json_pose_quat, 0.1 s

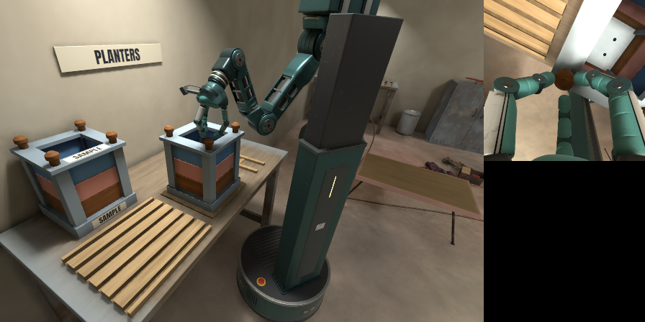R 12 439 1091, -1 16 -99, 53 -83 -14, 32, tips 0 -24 151, 20 12 151, -22 13 152. Base. Camera -678 645 1398, 78 -38 -50, -41 -91 6
{"arm": {"position": [0.012, 0.439, 1.091], "rotation": [0.080, -0.958, -0.276, -0.015], "gripper": 0.032, "thumb": [0.000, -0.024, 0.151], "index": [0.020, 0.012, 0.151], "middle": [-0.022, 0.013, 0.152]}, "base": [0.000, 0.000, 0.000]}

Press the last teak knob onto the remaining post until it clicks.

{"arm": {"position": [0.034, 0.467, 1.114], "rotation": [0.056, -0.955, -0.275, -0.096], "gripper": 0.050, "thumb": [0.000, -0.033, 0.152], "index": [0.029, 0.017, 0.152], "middle": [-0.030, 0.017, 0.152]}}
